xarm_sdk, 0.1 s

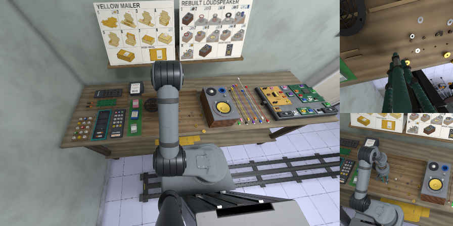R 407 134 882, -1 0 -100, 50 -87 0, 26. Base. Camera 8 162 1613, 52 -5 -85, -10 -100 0
arm.set_servo_cartesian([407.2, 133.8, 881.8, -179.8, 0.6, 29.9])
arm.set_gripper_position(175)
base.move(0.0, 0.0, 0.0)

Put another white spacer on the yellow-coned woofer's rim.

arm.set_servo_cartesian([407.1, 133.5, 882.2, -179.7, 0.4, 29.9])
base.move(0.0, -0.1, 0.0)
